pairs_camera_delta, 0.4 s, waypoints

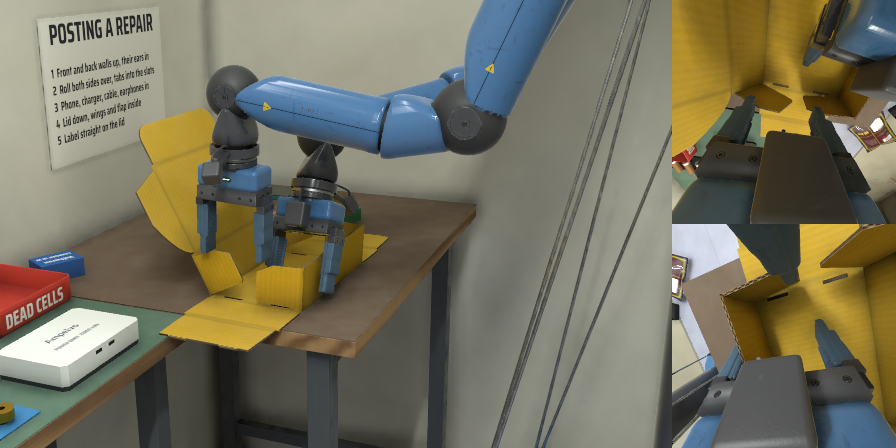R -55 86 1323, -15 98 -10, -87 -8 49, 84. L -145 34 1276, -3 95 30, 91 15 -38, 79. Base. Camera 492, 0 -96 -29

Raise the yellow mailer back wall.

R: position x=+1 y=+10 z=+3 rotation rx=-0.8 ry=+0.2 rz=-2.0 grip=+1 | L: position x=+20 y=+20 z=-3 rotation rx=-0.5 ry=+0.5 rz=-1.8 grip=-6 | base forward=+0 left=+0 turn_left=+0.0
